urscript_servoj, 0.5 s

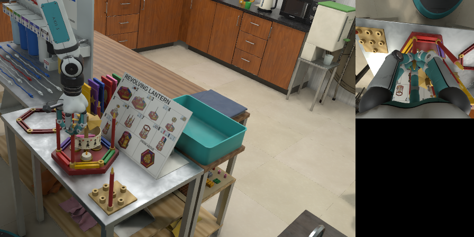R joints 39 35 128 -1 18 -75, 363 -247 993, -1 0 -100, 80 60 -1, 8, tips 0 -12 146, 11 -4 146, 7 9 146, -7 9 146, -12 -4 146. Torso joints 883. Base. Camera -258 -1159 1715, 70 51 -50, 65 -75 14
servoj([0.6803, 0.6039, 2.2326, -0.0190, 0.3084, -1.3103])
rq_move(243)
set_thumb([0.000, -0.012, 0.146])
set_index([0.011, -0.004, 0.146])
set_middle([0.007, 0.009, 0.146])
set_ring([-0.007, 0.009, 0.146])
set_little([-0.012, -0.004, 0.146])
set_torso([0.883])
set_base([0.000, 0.000, 0.0000])

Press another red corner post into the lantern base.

servoj([0.6788, 0.6395, 2.2257, -0.0292, 0.2727, -1.2987])
rq_move(255)
set_thumb([0.000, 0.005, 0.135])
set_index([-0.013, 0.002, 0.129])
set_middle([-0.006, -0.010, 0.131])
set_ring([0.007, -0.010, 0.129])
set_little([0.011, 0.002, 0.130])
set_base([0.000, 0.000, 0.0001])
